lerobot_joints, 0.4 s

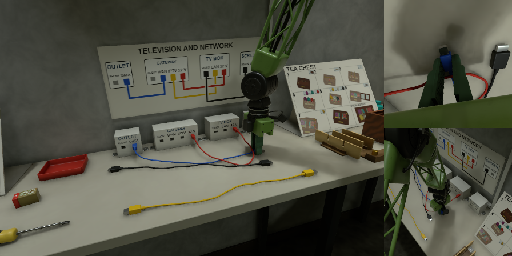R joints 9 42 117 0 21 123, 757 -108 0, 0 0 -100, -75 66 0, 15. Torso joints 597. Base. Camera 549 554 361, 55 -76 -35, -82 -57 -6
{"j1.pos": 8.8, "j2.pos": 42.4, "j3.pos": 116.9, "j4.pos": -0.2, "j5.pos": 20.8, "j6.pos": 122.5, "grip.pos": 14, "t1.pos": 596.6, "forward.pos": 0.0, "left.pos": 0.0, "turn_left.pos": 0.0}

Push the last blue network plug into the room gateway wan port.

{"j1.pos": 8.3, "j2.pos": 41.2, "j3.pos": 117.5, "j4.pos": -0.2, "j5.pos": 21.3, "j6.pos": 119.6, "grip.pos": 0, "t1.pos": 596.7, "forward.pos": 0.0, "left.pos": 0.0, "turn_left.pos": 0.0}
